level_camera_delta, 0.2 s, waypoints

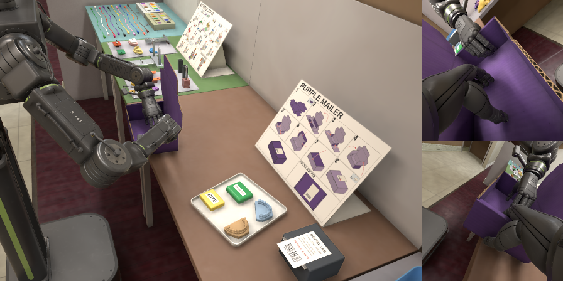R -172 789 993, -17 98 1, -29 -6 96, 10, tips 13 29 104, 17 51 105, 3 54 105, -11 51 103, -24 51 92. L -193 792 1143, 1 100 -1, -50 1 87, 68, tips 11 0 104, 18 -81 106, 3 -80 105, -11 -81 102, -23 -82 89. Base. Camera 807, 4 59 80, 100 -6 0

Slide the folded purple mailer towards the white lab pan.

R498505498498501505498t500504499i500501500m500500500r500499500l501500500 L500506501499500501501t502500500m501500501r500500500l500500500 B500500500
